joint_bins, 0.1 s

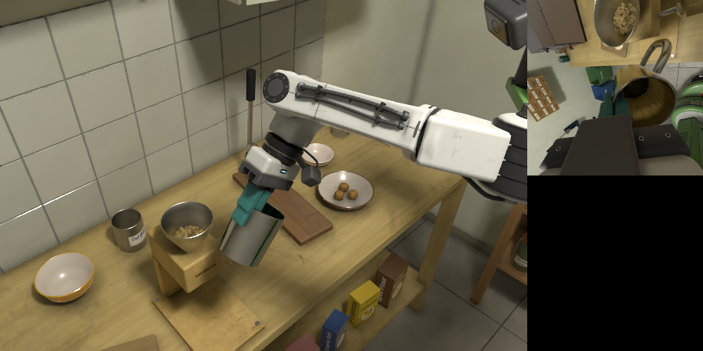R joints -129 108 101 73 -72 -79 4, 220 666 383, -44 43 -79, 61 -50 -61, 8. Torso joints 586. Camera -333 543 938, 76 12 -63, 14 -99 -1

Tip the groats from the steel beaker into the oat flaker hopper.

131 132 131 128 137 132 125 0 127
